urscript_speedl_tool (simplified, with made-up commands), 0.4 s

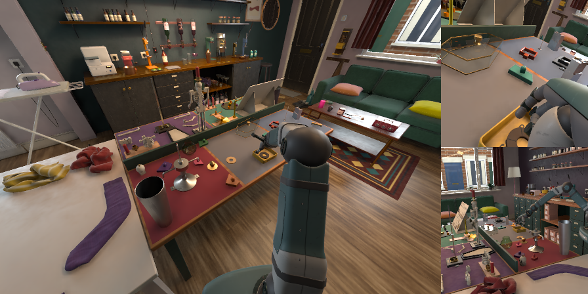R 234 586 721, -31 92 25, 60 -1 80, 42, tips 15 8 118, 15 86 119, 6 44 74. Camera 1455, 0 62 78, 100 0 0

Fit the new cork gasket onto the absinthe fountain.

speedl(in_tool([0.127, -0.193, 0.031, 0.01, 0.32, -0.05]), a=5)
rq_move(145)
set_thumb([0.000, 0.000, 0.000])
set_index([0.000, 0.000, 0.000])
set_middle([0.000, 0.000, 0.000])
